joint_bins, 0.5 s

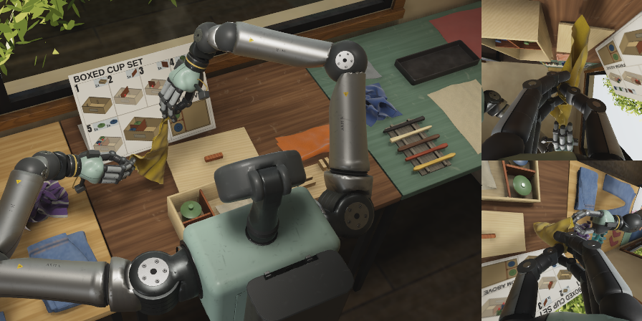R joints 137 20 -122 88 -34 58 87, 541 27 348, -11 52 -85, -12 84 53, 0, tips 0 -5 144, 23 -3 145, 0 11 150, -23 -3 145. L joints 93 69 -95 105 -36 47 -31, 522 164 206, 0 -90 -43, 100 0 0, 0, tips 0 6 145, 23 4 145, 0 -8 149, -23 0 145. Torso joints 613. Base. Camera -525 382 1554, 55 -30 -78, -42 -91 5

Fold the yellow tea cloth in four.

126 133 127 137 129 117 125 0 128 128 128 128 128 128 128 128 128 128 128 128 173 117 124 116 61 127 114 0 128 128 128 128 128 128 128 128 128 128 128 128 128 128 128 128
